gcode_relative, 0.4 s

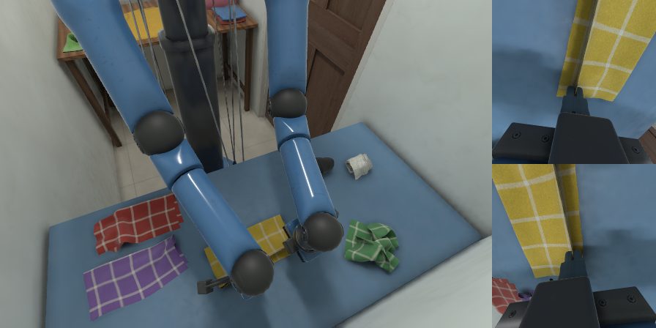R 550 -45 779, -23 -3 -97, 96 16 -23, 2. L 522 120 777, -25 2 -97, -96 -17 24, 2. Base. Camera 694 -95 1444, -57 22 -79, 33 94 2

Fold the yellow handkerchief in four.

T1 G91 G1 X0.5 Y0.1 Z-2.3 A-0.1 B0.4 C0.1 S0.0
T2 G91 G1 X1.2 Y-0.1 Z-2.1 A0.0 B0.2 C0.1 S0.0
